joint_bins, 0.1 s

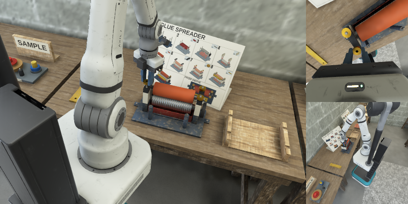R joints -14 13 136 0 32 -159, 401 85 174, 0 0 -100, -14 -99 0, 25. Torso joints 561. Base. Camera -274 -363 794, 63 39 -67, 56 -82 6

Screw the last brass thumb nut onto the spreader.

128 130 128 128 125 128 37 128 128 128 128
